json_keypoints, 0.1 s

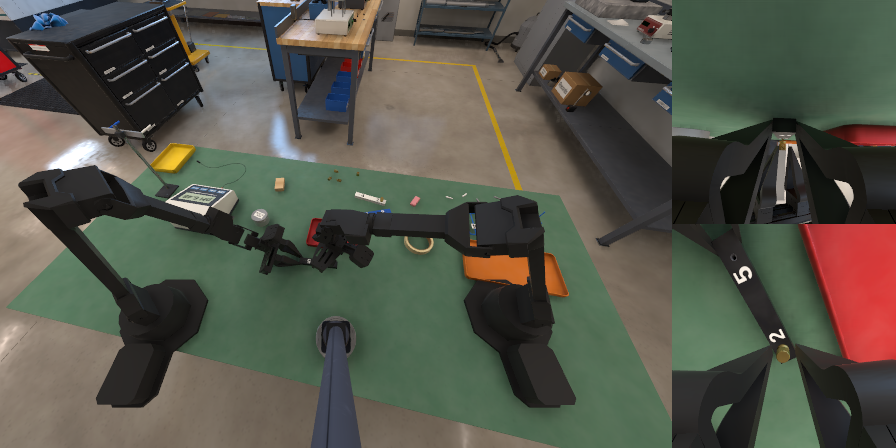R 213 12 887, 1 -1 -100, 86 -50 2, 21. L 225 116 865, -11 -82 -56, 99 -14 1, 19. Head 0 55. Camera -88 0 1508, 57 0 -82, 0 -100 0
{"right": {"points": [211.0, 12.5, 1006.6, 195.1, 22.1, 886.3, 230.4, 1.6, 886.9]}, "left": {"points": [238.4, 214.8, 932.2, 244.6, 113.5, 865.1, 205.8, 119.0, 864.6]}, "head": [0.000, 0.960]}

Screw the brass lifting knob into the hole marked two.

{"right": {"points": [210.7, 12.8, 1006.6, 201.3, 18.8, 886.4, 223.5, 6.0, 886.8]}, "left": {"points": [238.7, 214.8, 932.1, 242.5, 113.8, 865.1, 208.4, 118.7, 864.7]}}
